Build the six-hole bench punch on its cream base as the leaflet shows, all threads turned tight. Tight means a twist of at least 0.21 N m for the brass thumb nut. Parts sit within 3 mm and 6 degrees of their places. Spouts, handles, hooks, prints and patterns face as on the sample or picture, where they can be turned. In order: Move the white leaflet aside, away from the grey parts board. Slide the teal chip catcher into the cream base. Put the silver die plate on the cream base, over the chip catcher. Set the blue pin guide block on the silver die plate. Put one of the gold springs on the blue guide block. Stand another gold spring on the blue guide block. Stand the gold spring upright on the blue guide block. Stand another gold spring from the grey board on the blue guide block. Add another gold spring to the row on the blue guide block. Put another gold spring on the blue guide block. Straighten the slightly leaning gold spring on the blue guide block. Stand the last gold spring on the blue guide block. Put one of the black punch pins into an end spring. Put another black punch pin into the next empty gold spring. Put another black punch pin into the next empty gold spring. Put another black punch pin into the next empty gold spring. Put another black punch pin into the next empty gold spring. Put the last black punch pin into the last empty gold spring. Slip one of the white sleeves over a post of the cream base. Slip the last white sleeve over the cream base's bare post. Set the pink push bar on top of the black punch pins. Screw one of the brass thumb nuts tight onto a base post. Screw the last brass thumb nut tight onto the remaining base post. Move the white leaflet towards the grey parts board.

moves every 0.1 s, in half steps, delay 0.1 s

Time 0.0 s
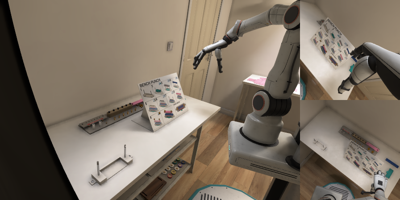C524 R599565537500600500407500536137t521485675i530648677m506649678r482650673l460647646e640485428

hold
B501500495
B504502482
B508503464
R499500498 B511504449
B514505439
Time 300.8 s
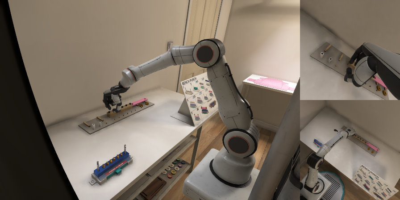C524 R448629491500600501423499564007t524546655i525587657m509561606r486557594l470556585e556524420

R477504548
R478504547500500500500
R483502538
R489500524
R496498512
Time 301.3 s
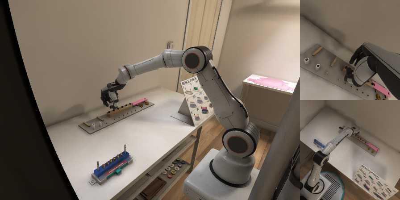C524 R442631504501600499423501564007t524546655i525587657m509561606r486557594l470556585e548532428

hold
hold
hold
hold
hold
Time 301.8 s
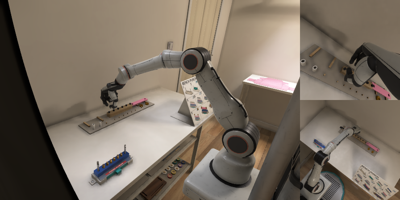C524 R441631505500600500423500564007t524546655i525587657m509561606r486557594l470556585e548533429

R502496497
hold
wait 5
R500508500
R501518498
R501530498
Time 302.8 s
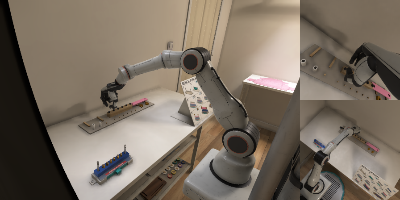C524 R441631505500600500423500564007t524546655i525587657m509561606r486557594l470556585e548533429

R503534500
R503532500
R503520500
R503508500
hold
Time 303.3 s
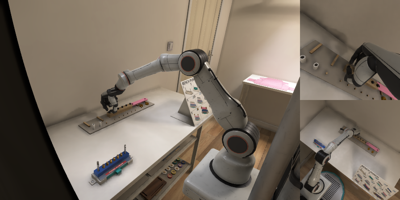C524 R441639505500600500423500564007t524546655i525587657m509561606r486557594l470556585e546535430

hold
hold
Rt500506499i500495500
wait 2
Rt500503500i501495500
Ri501495500
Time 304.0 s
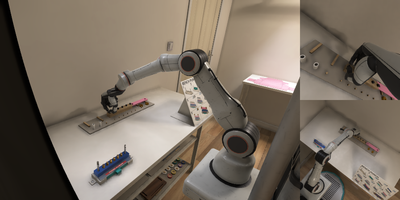C524 R441640505500600500423500564000t524551654i525583657m509561606r486557594l470556585e546535430

Rt500502500i501495500
Rt500503500i500495500
Rt500501499i500498499m500501499r500500499
Rt501504497i501495497m500500496r500501496l500500497
Rt501508495i501492495m500499495r500500496l501500496
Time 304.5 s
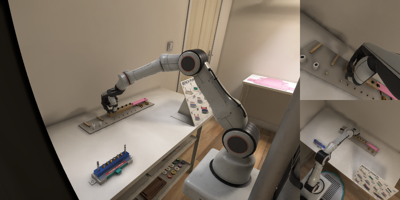C524 R441640505500600500423500564000t524552655i526579658m509561606r486557594l470556585e546535430

Ri501492495m500500495r500500496l501501496
Rt501510496i502491496m500500495r500500496l501501496
Rt500507497i501494497m500500495r500500496
Rt500505498i501496498m500500496r500501496l501501497
Rm500500496r500501496l500501497
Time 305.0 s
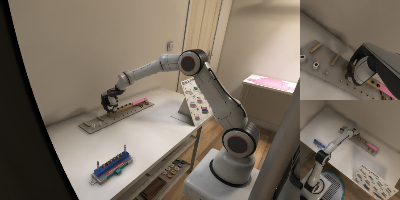C524 R441640505500600500423500564000t525552655i526578657m509562598r486557587l470557579e546535430

R501496498m500500496r500501496l500501497
R501492498m500501496r499501496l500501497
R501488498
R502482501
R502478501m500501499r500502499l500501499
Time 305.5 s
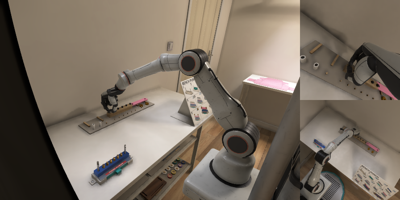C524 R441639505500600500423500564000t524552655i526578657m509562592r486559581l469558574e546535430

R503472500
R503466500
R502462497
R504464485
R507466462
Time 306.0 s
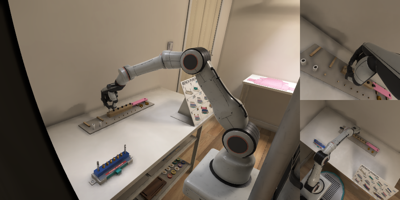C524 R441631505500600500423500564000t524552655i526578657m509563591r486560581l469559573e548533429

R510472436
R511484415
R514496404t501506497i501495497m500500499
R515498397t501507497i501494497r499501499l500500499
R516496396
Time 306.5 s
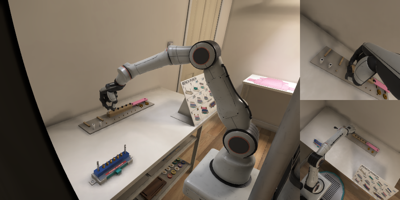C524 R443626487499600501423499564000t524552655i526578657m509563590r486560581l469559573e554524418

R515496397t501509496i501493496m500501499
R516498396i501492496
R515498394t501510495i502491495
R515498394
R515498397
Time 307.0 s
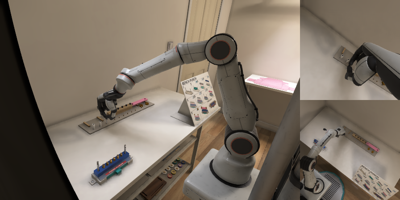C524 R447626462499600501424499564000t525552655i526578657m509564589r485561580l468559572e563517406

R516496396
R516496396
R516498396
R515498397
R513496396497502500500
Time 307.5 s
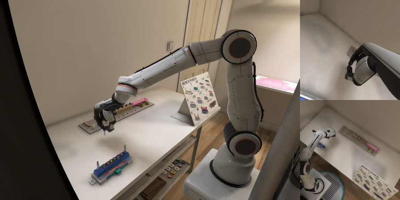C524 R451625431499600501424499565000t525552655i527578657m509564589r485561580l468559572e570513397

R515498394
R515498400
R516498403497498498500
R513496413
R510498429
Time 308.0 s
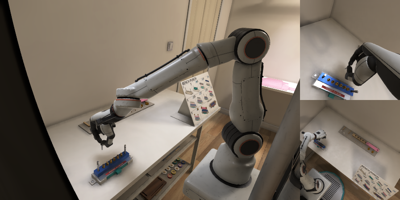C524 R455625403499600501424498565000t525552655i527578657m509564589r485561580l468559572e575512391

R508498451
R506498467
R503498480
hold
Rt501507497i501494497r500501499
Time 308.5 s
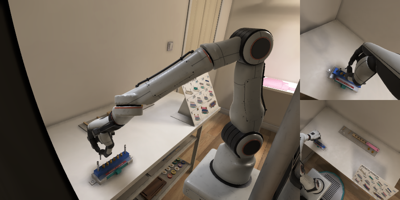C524 R456624390499600500424499565000t525552655i527578657m509564589r485561580l468559572e575512389

Rt501505498i500496498
hold
Rm500499501r500500501
Rl501500501
hold
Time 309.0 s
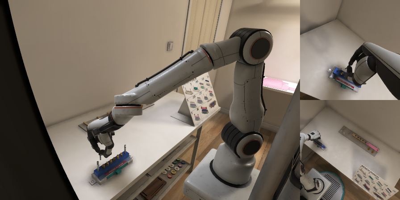C524 R456624390500600500424500565000t525552655i526579657m509564589r485562579l468559572e575512389

hold
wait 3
R508502496502500501500
R515506491
R519508489502500501500
R519510489502502501500
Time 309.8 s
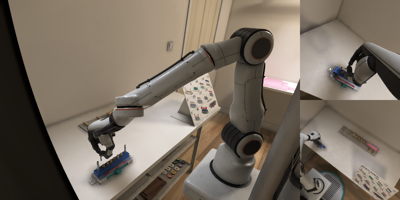C524 R458625389499600501424499565000t525552655i526579657m509563590r486561581l469559573e576512388

R512510491
R507512495501500498500
R502514501
R502518501
R502520501
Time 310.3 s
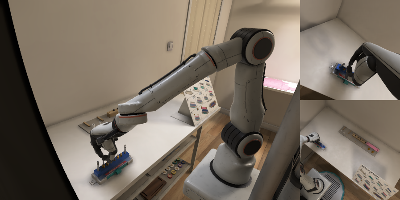C524 R460629387499600502424498565000t525552655i526579657m509563590r486561581l469559573e576512388

R502520501
R502516501
R502512501
R502510501
R502510501
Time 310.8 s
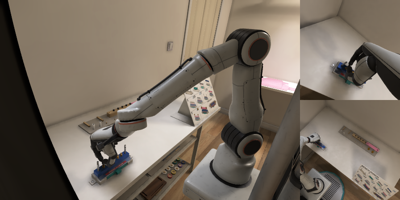C524 R460634387499600502424498565000t525552655i526579657m509563590r486561581l469559573e573512387

hold
hold
hold
Rt500504498i501497498
Rt500501499i500499499
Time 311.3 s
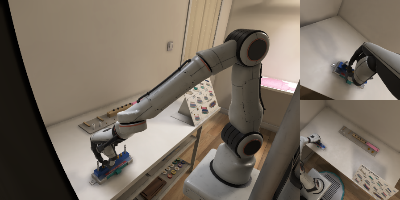C524 R460635387499600502424498565000t525552655i526579657m509563590r486561581l469559573e572513387

Rt500499500i500501500
Rt500498500
Rt500497500i500503500
Rt500494500i499507500m500499506r500497504l501498503
Ri499507500m500499508r500499505l500499505
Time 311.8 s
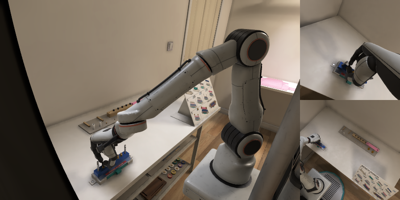C524 R460635387499600502424498565000t525550655i526580657m509563590r486561581l469559573e572513387

Rt500497500m500500509r500497509l501497507
Rm499500508r500500505l500499505
Rm499500503r500500504
Rm500500503r500500503l501500502
Rm500500503l501500502
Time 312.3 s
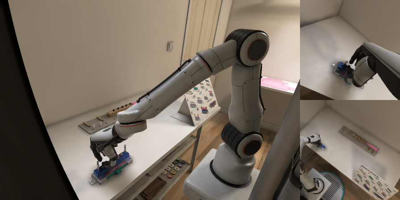C524 R460635387499600502424498565008t525546655i525587657m509562602r486559589l469557581e572513387

Rl501500502
Rm500500503r500499502l500500502
hold
Rr500499502l501499501
R502490501l501499501
R503478502
R501462511
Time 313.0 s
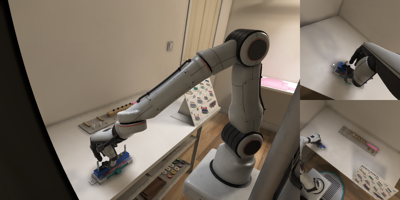C524 R460635387499600502424498565008t525546655i525587657m509562605r486557594l470556584e572513387

R499456527
R497470556
R493486583
R492500601
R493502606
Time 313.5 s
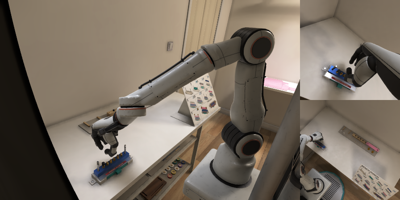C524 R459627398499600502424499565008t525546655i525587657m509562605r486557594l470555585e577511390

R493502606
R491502608
R493502606
R491500608
R491500608502500501500
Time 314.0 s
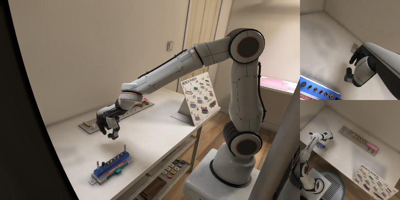C524 R456628427500600501424499565008t525546655i525587657m509562605r486557594l470555585e573512396

R492500611
R494502607
R493502606
R493502606
R493500606
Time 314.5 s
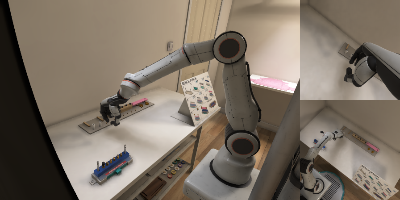C524 R453629456500600500424500565008t525546655i525587657m509562605r486557594l470555585e566515404

R491500608502500501500
R491502608
R493502609
R493500606
R494500602
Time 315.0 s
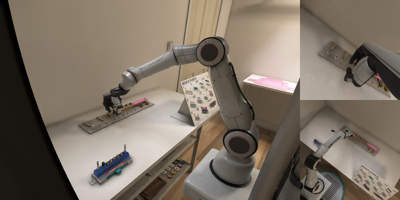C524 R450630485500600500423500564008t525546655i525587657m509562605r486557594l470555585e558522417

R493502596
R494502579
R495500565
R497498543
R499498527
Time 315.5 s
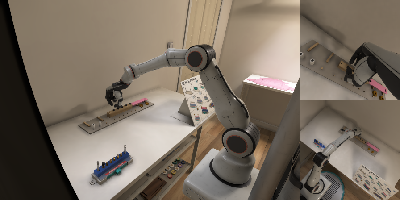C524 R448631507500600500424500564008t525546655i525587657m509562605r486557594l470555585e552530429

R500498513500500500500
hold
hold
hold
R501498498
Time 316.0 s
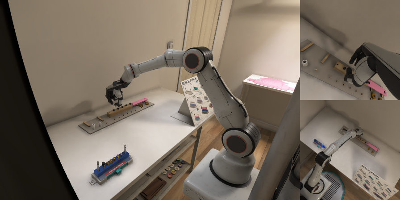C524 R448631513500600500424500564008t525546655i525587657m509562605r486557594l470555585e550532431

hold
hold
R501498496
hold
R501498498
hold
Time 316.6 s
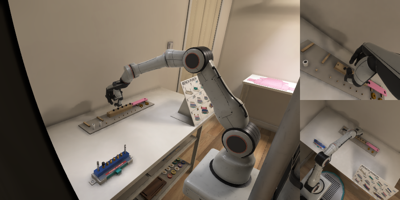C524 R448631512500600500424500564008t525546655i525587657m509562605r486557594l470555585e551532431

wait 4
R501506498
R501518498
R501530498
R500536500
R500530500
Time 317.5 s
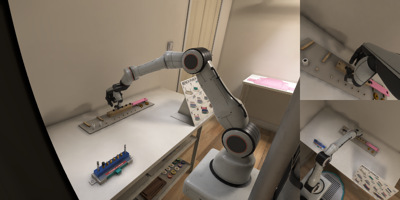C524 R448635512500600500424500565008t525546655i525587657m509562605r486557594l470555585e550533432

R501520498500500503500
R503506500
hold
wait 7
Rt500505500i501494500
hold
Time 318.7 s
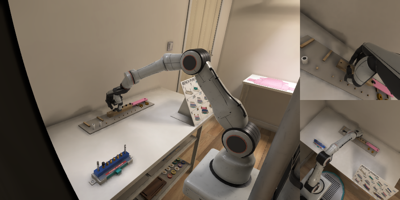C524 R447640512499600500424499565008t525546655i525587657m509562605r486557594l470555585e549535433

Ri501494500
Rt500503500i500494499
Rt500503500i500494500
Ri500494500
Rt500499499i500499499
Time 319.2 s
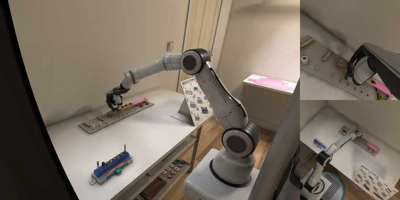C524 R447640512499600500424499565000t525552655i526578657m509562605r486557594l470555585e549535433

Rt500503497i501497497m500500499r500500498l500500499
Rt501507496i502494495m500499495r500500496l501500496
Rt501509496i502492495r500500496
Rm500500495r500500496l501501496
Ri501491495m500500495r500500496l501501496
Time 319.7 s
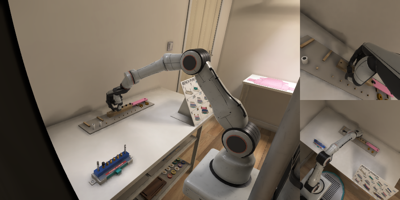C524 R447640512499600500424499565000t525551654i527578657m509561601r486557591l470555582e549535433

Rr500500496
Rm500500496r500501496l500501497
Rt501508497i501492496m500500496r500501496l500501497
R503496500t501504498i501496498m500500496r500501496l500501497
R503492500m500500496r500501496l500501497
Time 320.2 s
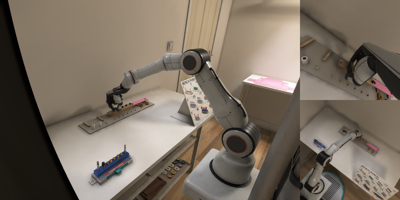C524 R447640512499600500424499565000t524551654i526578657m509562595r486557585l470557576e549535433

R503488500m500501497
R503482500m500502498r499502498l500501499
R501476498
R501470498
R501466498
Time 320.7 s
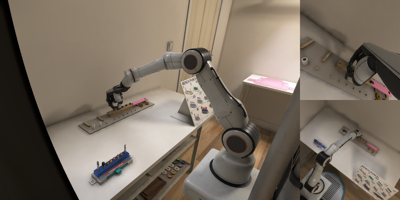C524 R447636512499600500424499565000t525551654i526578657m509563590r486559581l469559573e550533432

R501462498
R504462482
R506466457
R509476431
R511488412r500501500
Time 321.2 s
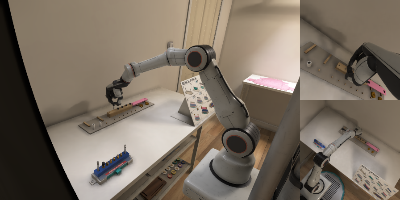C524 R448627508499600500424499565000t525551654i526578657m509563590r486559581l469559573e553529428

R511496399t501505498i501494497m500500499r500502499l500500499
R512498395t501506498i501493497
R511498392t500507497i501493496
R512496395t500508497i501492496
R512496395t501509496i502491495m500501500
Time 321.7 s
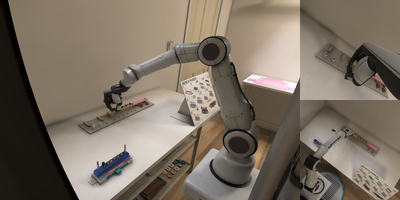C524 R450626484498600501424498565000t525551655i526577657m509563589r486561580l469559573e561519414

R511496392
R511498392l501501500
R512498395
R513498393497500498500
R512498395
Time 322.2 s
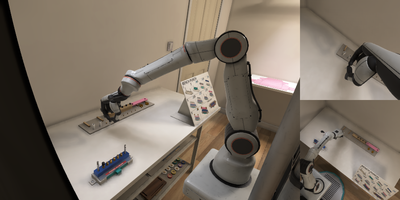C524 R453625453498600501424498565000t525551655i527577657m509564589r486561580l469560572e569514402

R511498392
R513498396498500499500
R513498393
R510498393
R511496396
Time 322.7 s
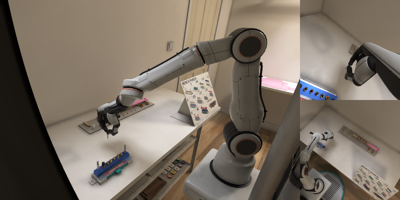C524 R456625427499600501424498565000t525551655i527577657m509564589r486561580l469560572e576511395

R511498402
R511498409
R509498428
R506498447
R504500465
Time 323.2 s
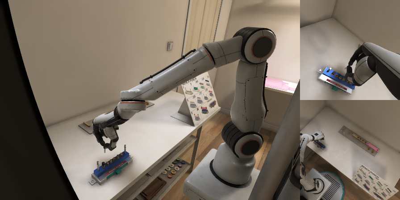C524 R459624401499600501424498565000t525551655i527577657m509564589r486561580l469560572e579511390

R502500481
hold
Rt501507497i501494497m500500499r500500499
Rt501504498i500496498
R502498501m500499500
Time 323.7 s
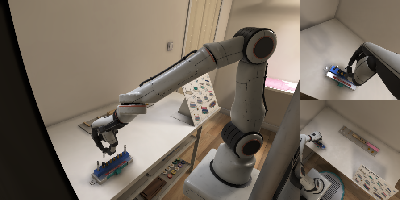C524 R459624394499600500424499565000t525551655i527577657m509564589r486561580l469560572e578511390

Rr499500500l500499501
Rm500500501
hold
hold
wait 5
R507502498
